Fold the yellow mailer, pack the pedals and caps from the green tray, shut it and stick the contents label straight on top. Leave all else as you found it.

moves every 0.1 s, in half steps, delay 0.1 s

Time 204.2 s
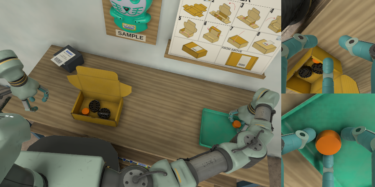C558 R629718345500600500404500471041t500472646i525515646m476514647e586646290 L398679347500600500413500549036t500526647i523487647m477487647e329618330

Rt500504500i496498500m504497500
Rt500499500i499500500m501500500
Rt500503499i495497498m505497498
R497498499t500507497i491494496m510494495
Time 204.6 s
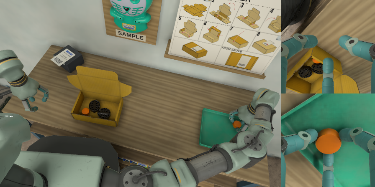C558 R629718345500600500404500471036t500474647i523513647m478513647e586646290 L398679347500600500413500549036t500526647i523487647m477487647e329618330

Rt500510496i488493495m513493494
R496492498m511494495
R496466498
R493436497
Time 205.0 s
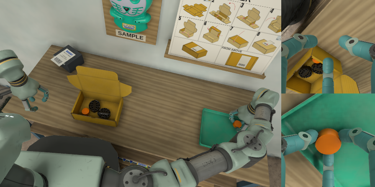C558 R629718345500600500404500471032t500475646i522513646m480512646e586647290 L398679347500600500413500549036t500526647i523487647m477487647e329618330

R468410499501498497500i489493495e516454466
R440400498
R409408498501496494500
R393420499501494494500
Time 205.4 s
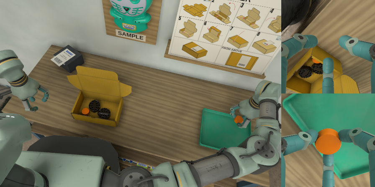C558 R623703346501600500405501470032t500475646i522512646m480512646e588640284 L398679347500600500413500549036t500526647i523487647m477487647e329619330

R382436501502492492500
R375446503500492493500
R369462502500494493500
R366476502501494494500
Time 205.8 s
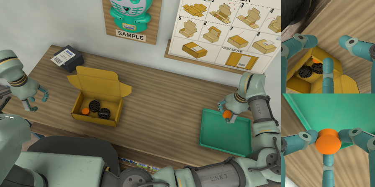C558 R600692346507600502406507466032t500475646i522512646m480512646e591636275 L398679347500600500413500549036t500526647i523487647m477487647e330619330

R365490500501494494500m509493496
R366496502501496494500
R365498503501496494500
R363500504500496496500
